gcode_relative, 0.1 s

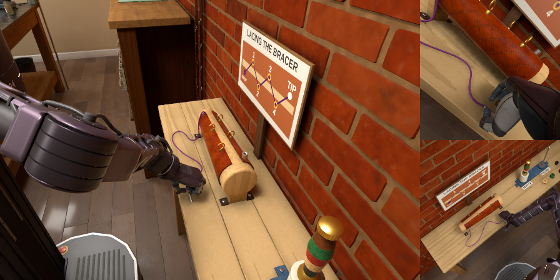R 482 -162 9, -1 0 -100, 100 -1 -1, 8, tips 15 25 90, 15 54 92, 5 37 63, -8 34 56, -18 33 50. Base. Camera 399 -661 568, 22 77 -60, 96 -27 1

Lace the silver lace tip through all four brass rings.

G91 G1 X0.7 Y0.5 Z-2.5 A0.0 B0.0 C0.0 S8.6
